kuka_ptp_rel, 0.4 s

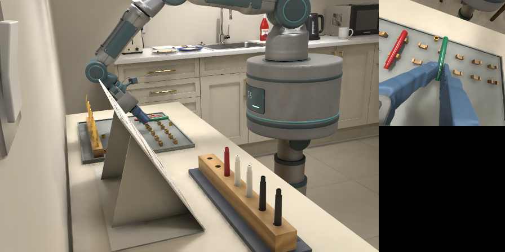R joints 9 73 65 -6 80 -6, 552 -109 56, -61 0 -79, 0 100 0, 9. Torso joints 275. Base. Camera 785 1216 444, -28 -91 -30, -95 30 -4

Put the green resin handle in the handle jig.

PTP_REL {A1 -1.55, A2 -4.38, A3 5.57, A4 0.99, A5 -2.52, A6 0.91}
GRIP(0.0)
